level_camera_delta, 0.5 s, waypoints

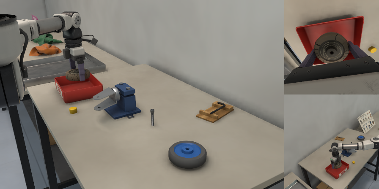R -284 395 1180, 1 100 -1, 50 -1 -87, 100. Base. Camera 473, -1 39 92, 100 4 0

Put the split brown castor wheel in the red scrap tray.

R500534500500500500490 B500500500
